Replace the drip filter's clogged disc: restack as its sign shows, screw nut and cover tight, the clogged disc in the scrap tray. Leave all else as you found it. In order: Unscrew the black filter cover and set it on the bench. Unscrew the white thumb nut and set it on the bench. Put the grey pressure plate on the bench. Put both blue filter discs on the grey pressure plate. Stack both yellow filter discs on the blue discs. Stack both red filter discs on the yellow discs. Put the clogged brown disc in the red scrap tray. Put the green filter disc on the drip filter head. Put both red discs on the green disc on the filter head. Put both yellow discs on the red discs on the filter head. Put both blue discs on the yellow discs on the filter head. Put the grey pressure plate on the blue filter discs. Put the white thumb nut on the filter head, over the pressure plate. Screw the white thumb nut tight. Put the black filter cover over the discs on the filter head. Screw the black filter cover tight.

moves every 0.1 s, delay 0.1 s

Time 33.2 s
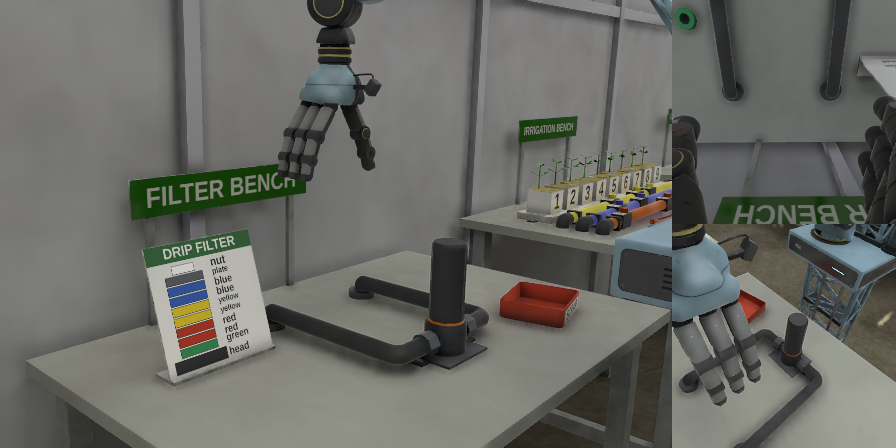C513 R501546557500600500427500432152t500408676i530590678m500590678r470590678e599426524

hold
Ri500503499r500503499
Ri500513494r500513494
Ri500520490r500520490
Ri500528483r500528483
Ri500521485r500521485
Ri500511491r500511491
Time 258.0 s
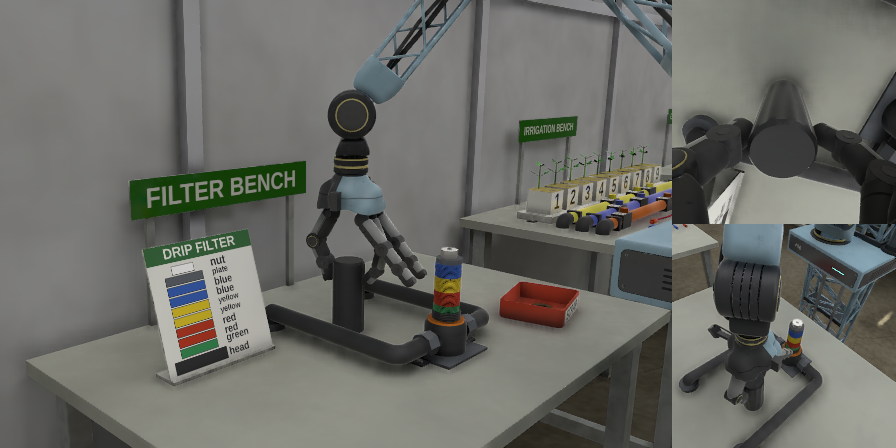C513 R509592540501600500588499453050t500461676i530619662m500534677r470622659e587438533

Ri500493505m500456481r500491507
Rt500532489i500493505m500454480r500491507
R500499500i500494505m500453480r500493505
R500494500t500531490i500493505r500493505
R500486500500499501500i500495503r500496503
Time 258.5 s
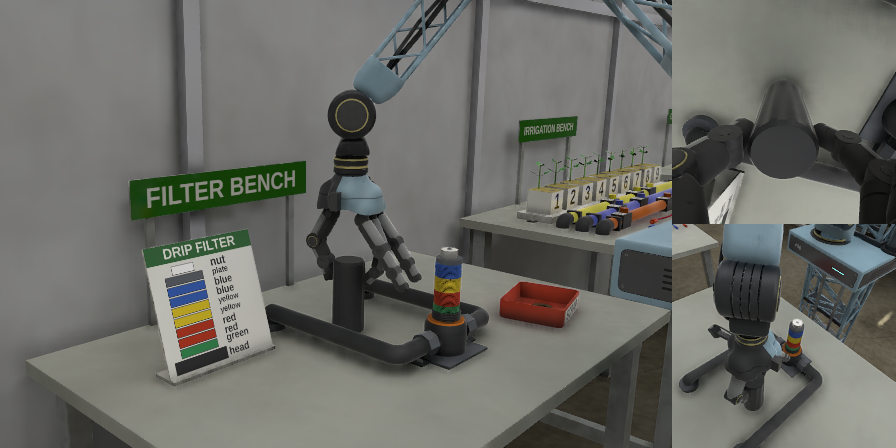C513 R509590540500600500588500453049t500462675i530608670m500535677r470609670e587437533

R502473498500497501500i500498501r500497502
R506462497500496500500r500499500
R512453493500496499500e528475484
R517450490500495499500
R522450485500494500500
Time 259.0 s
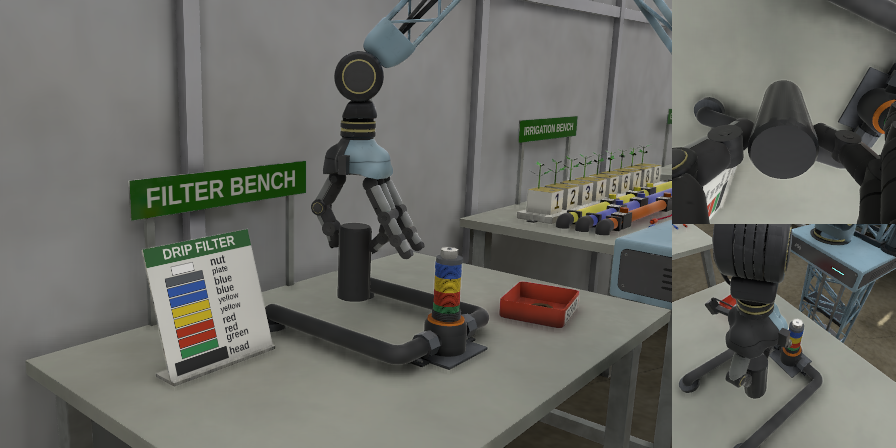C513 R513571537500600500591500459049t500462675i530603673m500535677r470602674e600426526

R526452484500494500500
R530455481499494499500
R530460480499494499500
R525471484500495499500
R520481488500497499500
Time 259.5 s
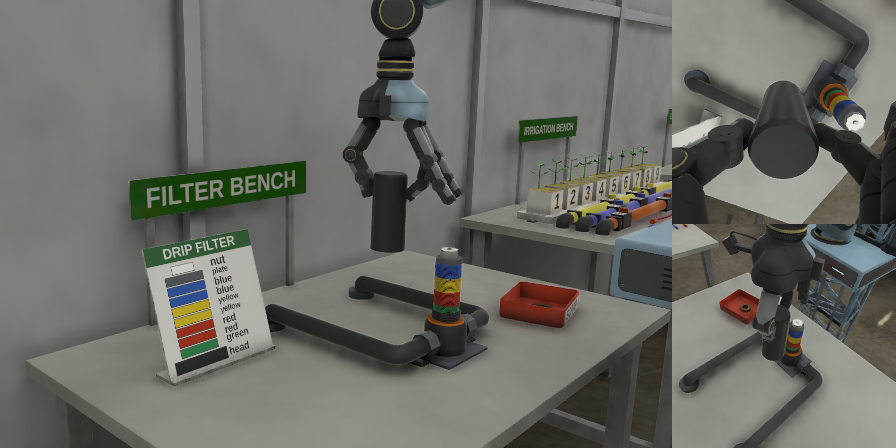C513 R528548527500600501595501470049t500462675i530603673m500535677r470601674e621413512

R515487490499498499500
R515487491499498499500
R515487490500497500500e518494492
R513490491e517496497
R512494494500498500500e513498500
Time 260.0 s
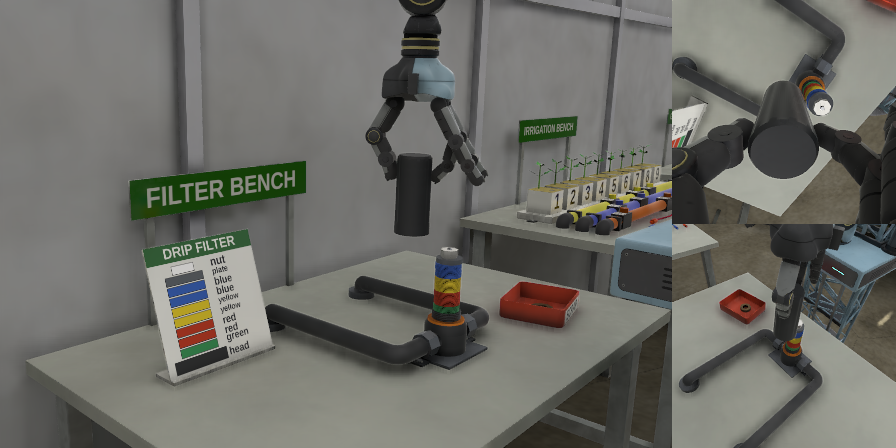C513 R535542522500600501596501473049t500462675i530603673m500535677r470601674e631410506

R510496494e511498500
R510496493499498499500e510498500
R510496494e510499500
R510496494500499500500e511499500
R510496494500498500500e512498500
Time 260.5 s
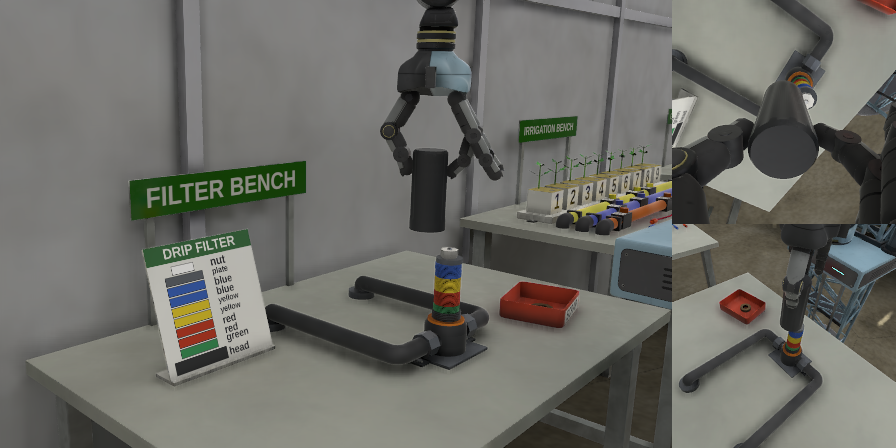C513 R541540519500600501597500476049t500462675i530603673m500535677r470601674e637409506

R510496494e511498500
R512501492499498500500e511499501
R515508490500496500500e510500503
R514512491500496499500e507501508
R508513495499497499500e502503516
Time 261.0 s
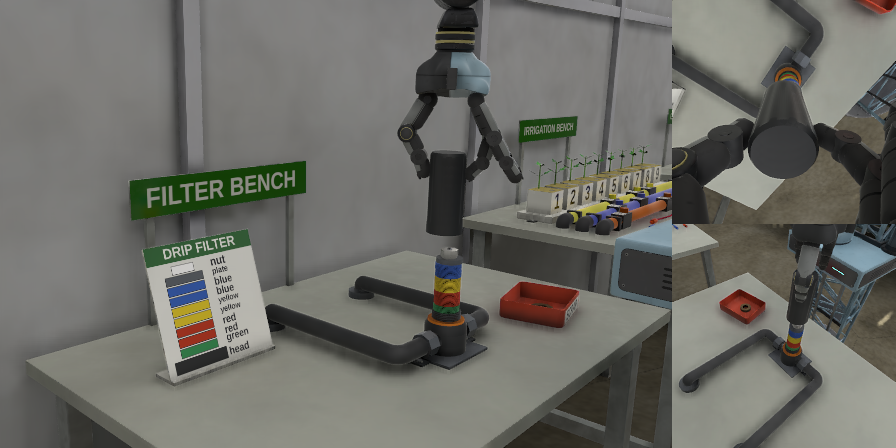C513 R547542515500600501598500481049t500462675i530603673m500535677r470601674e643408507

R503510499499498500500e499503517
R501505500e499502510
Re500501503
hold
hold
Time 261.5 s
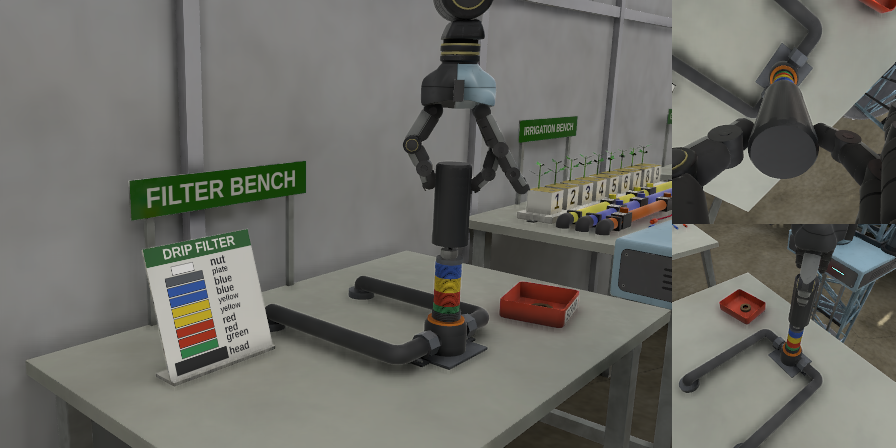C513 R548545514500600500599500483049t500462675i530603673m500535677r470601674e642409511

hold
R500506500
R500513501e495505520
R500523501e491510536
R500530501e486515544
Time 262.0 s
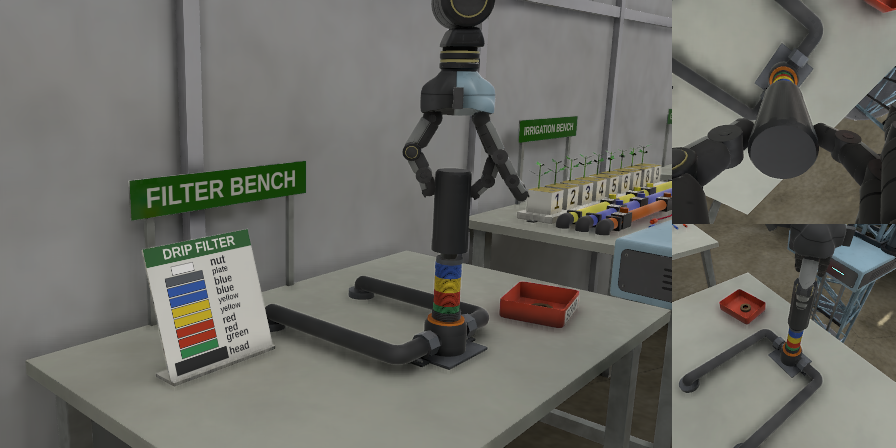C513 R548551515500600500599500483049t500462675i530603673m500535677r470601674e640412520

R500534500e481515537
R500534499e479513525
R500533499e478511518
R501531500e478511514
R500524501e482508510
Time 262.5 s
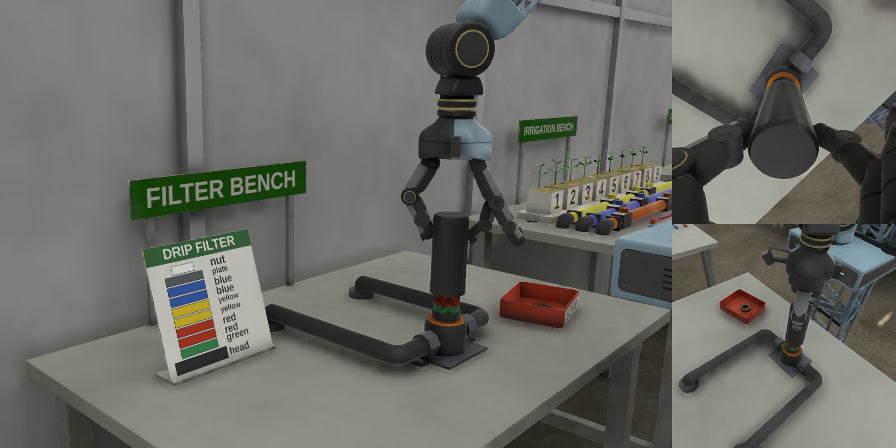C513 R548571515501600500599499483049t500462675i530603673m500535677r470601674e628419535

R500517500e487506506
R500512500e491504504
R501509500e494503503
Re497502501
R500502500
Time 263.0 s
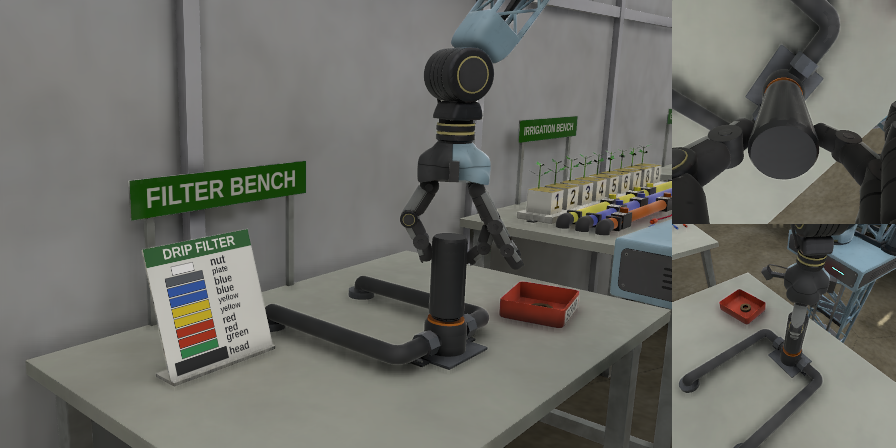C513 R548575515500600500599500483049t500462675i530603673m500535677r470601674e624421537

hold
hold
R500503500500512500500t500528491m500457483
R500503500500526500500t500527492m500459484
R500503500500538500500t500525493m500461486
R500503500500546501500m500462487
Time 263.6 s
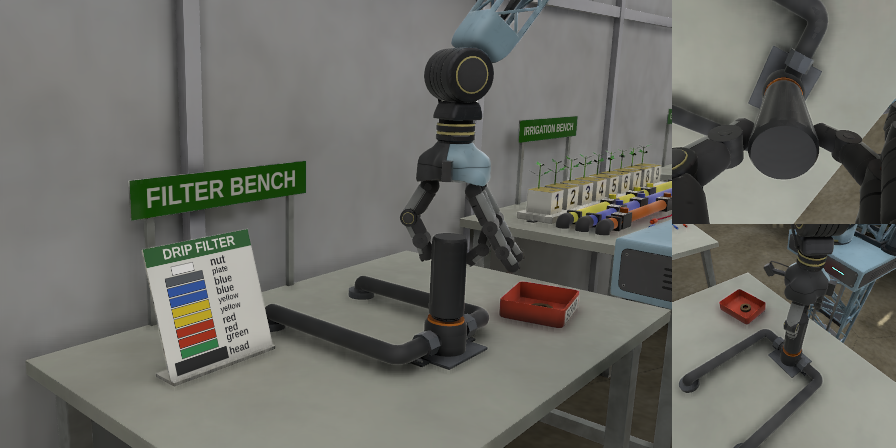C513 R548575515500600500583500444049t500462675i530603673m500535677r470601674e623419532

R500503500500550500500t500524493m500463487
R500502500500551500500
R500503500500551500500t500524494
R500503500501550500500
R500502500500549500500
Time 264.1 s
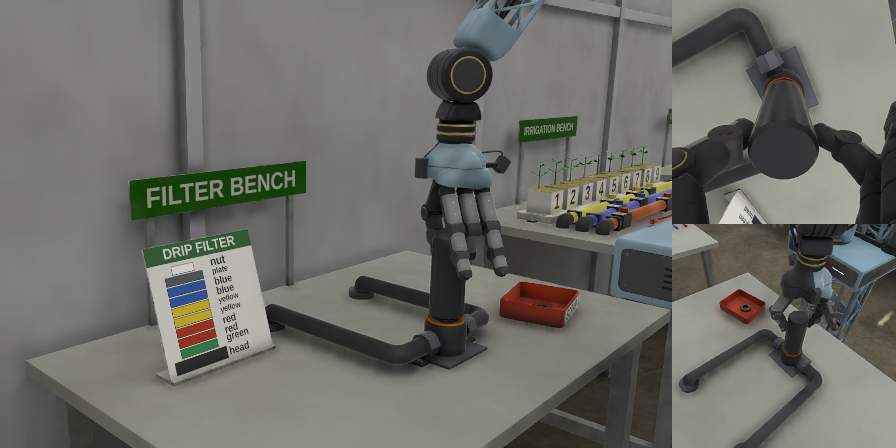C513 R548575515500600500514500401049t500462675i530603673m500535677r470601674e620416520

R500503500500549500500
R500503501500549500500t500524494m500464488
R500502500500548500500
R500503500500548500500
R500503501500547500500
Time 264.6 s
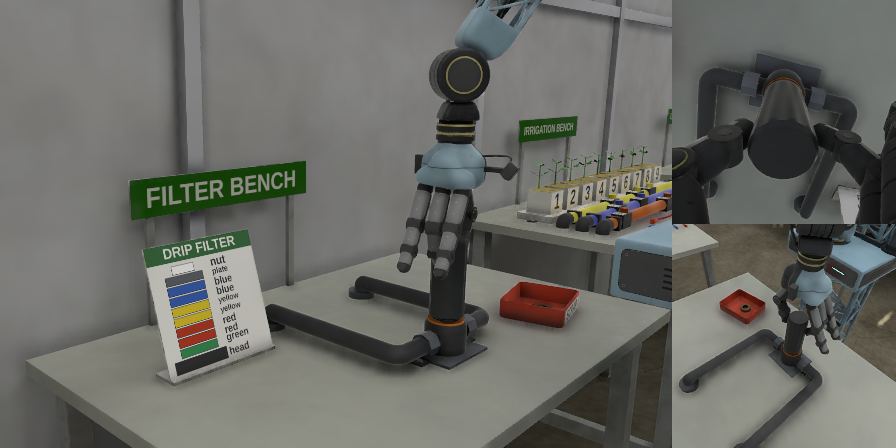C513 R548575515500600500426500433049t500462675i530603673m500535677r470601674e618414512

R500503501500547500500
R500503501500547500500t500523494m500465488
R500503501500547500500
R501503501500547500500
R501503501500547500500
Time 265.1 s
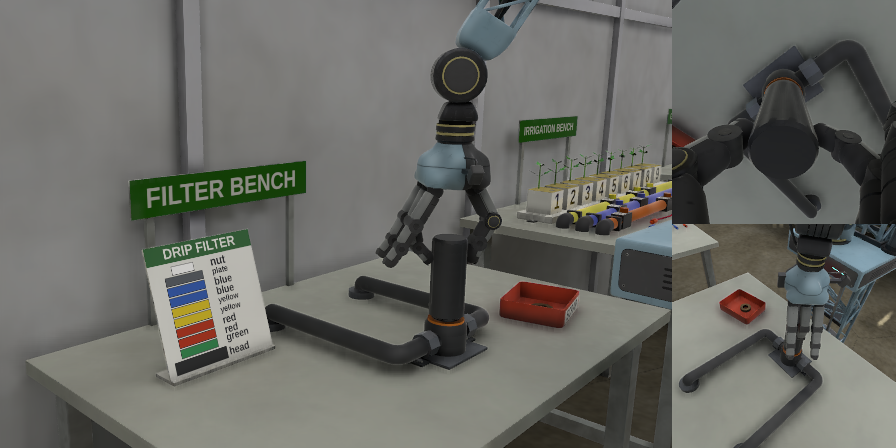C513 R548575515500600500401500513050t500462675i530603673m500535677r470601674e617413505

R501503501500547500500
R501503501500547500500
R501503501500547500500
R501503501500547500500
R501503501500547500500
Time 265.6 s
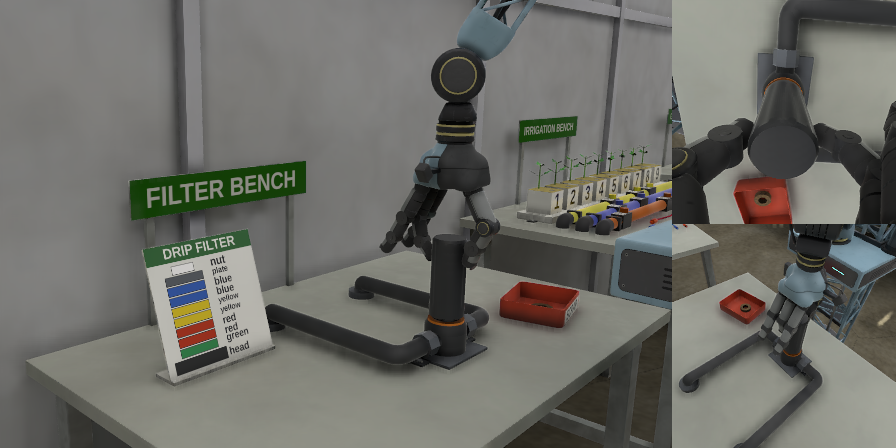C513 R548575515500600500439500579049t500462675i530603673m500535677r470601674e615413500

R501503501500547500500
R501503500500547500500
R501503500500547500500
R501503500500547500500
R501503501500547500500
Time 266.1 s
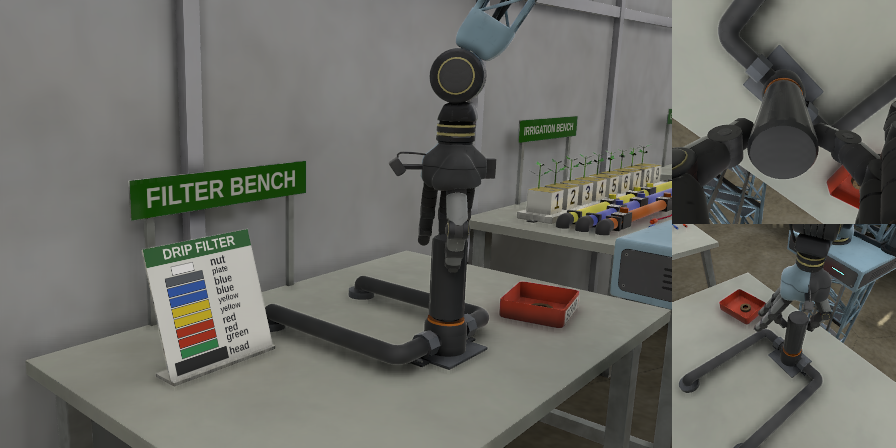C513 R548576515500600500529500596049t500462675i530603673m500535677r470601674e614413495

R501503501500547500500
R501503500500547500500
R500503500500547500500
R500503500500547500500
R500503500500547500500
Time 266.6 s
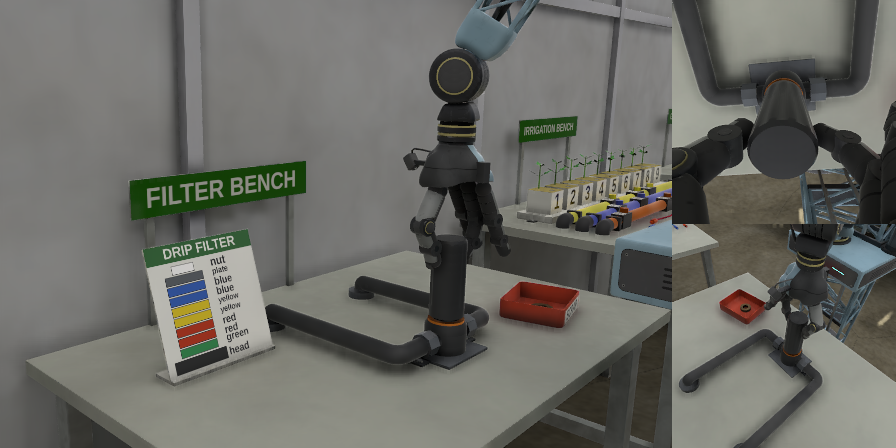C513 R548576515500600500592500540050t500462675i530603673m500535677r470601674e613413490

R500503500500547500500
R500503500500547500500
R500503500500539500500
R500503501500526500500
R500502501500518500500
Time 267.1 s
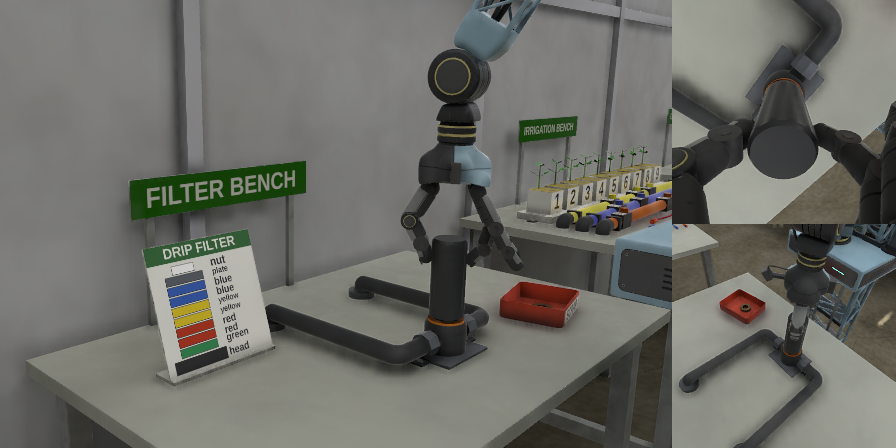C513 R548576515500600500597500477050t500462675i530603673m500535677r470601674e611414485

R500502500500516500500
R500502501500510500500e495502493
R500502501500504500500
hold
hold
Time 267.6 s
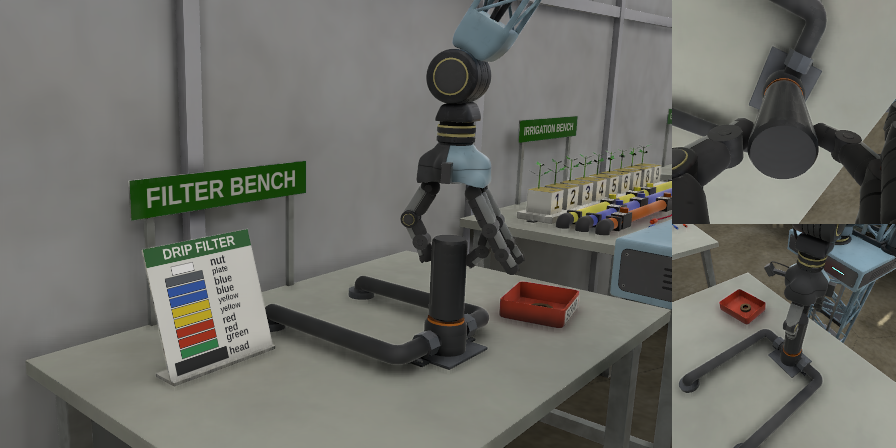C513 R548576515500600500593500463050t500462675i530603673m500535677r470601674e610414483

Rt500513497i500503498m500480495r500504498
R500503500500499500500t500501500i500501500m500498500r500501500e497501497
Rt500499500m500500501e497502496
R500503500500501500500m500500501
Rt500499500i500500501m500500499
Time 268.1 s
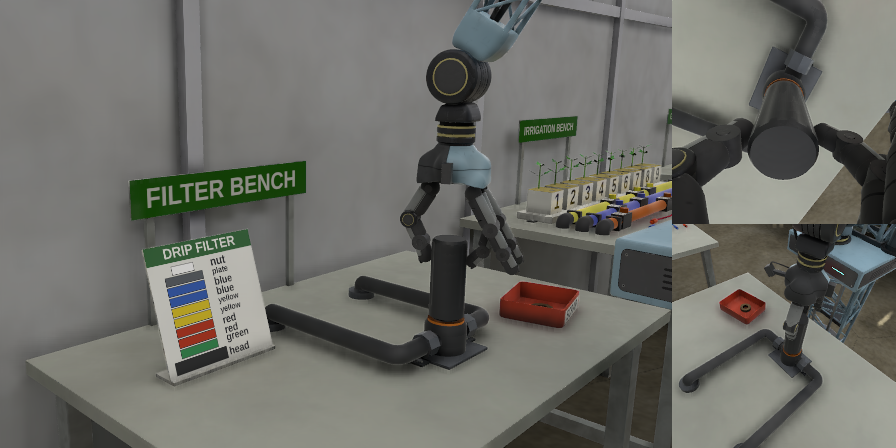C513 R548576515500600500593500463054t500460675i530603673m500537678r470601675e610414482

R501501500500498500500t500499500i500498501m500500499
R501500500500488500500t500495500i500502499m500505500r500506497
R500500501500476500500t500493500i500513492m500508500r500508495
R499500501500465500500t500493501i500517488m500506501r500513492
R500500500500457500500t500497500r500516488
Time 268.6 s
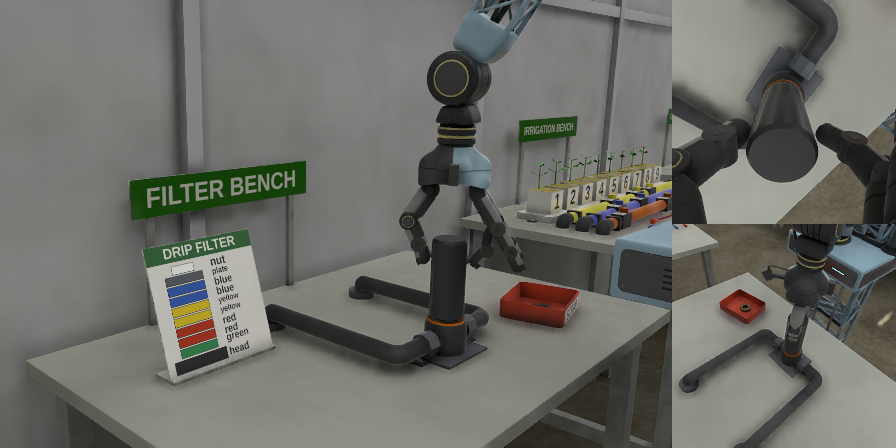C513 R548576515500600501600500494066t500454675i530612667m500543678r470608670e610414484

R500500500500454500500t500500501i500509493r500511492
R500499500500454500500t500501500i500509492
R500499500500454500500r500505496
R500500500500454500500r500505496
R500500501500454499500i500505496r500505496
